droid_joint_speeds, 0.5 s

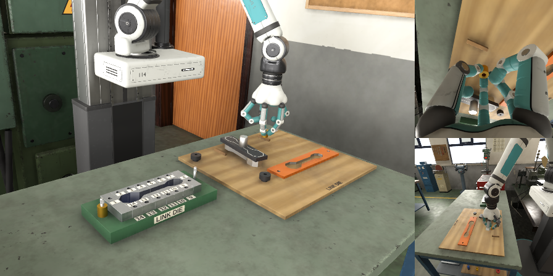R joints -27 30 118 0 32 57, 466 212 61, 0 0 -100, 86 -50 0, 14, tips 0 -15 147, 26 -8 108, 9 12 147, -9 12 147, -25 -9 108. Torso joints 742. Base. Camera 1150 -684 457, -68 64 -36, 67 74 6

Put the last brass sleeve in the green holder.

[0.40, -0.31, 0.08, -0.01, 0.23, -0.86, 1.00, 0.000, 0.000, 0.000, 0.000, 0.000, 0.000, 0.000, 0.000, 0.000, 0.000, 0.000, 0.000, 0.000, 0.000, 0.000, 0.000, 0.000, 0.000, 0.000]
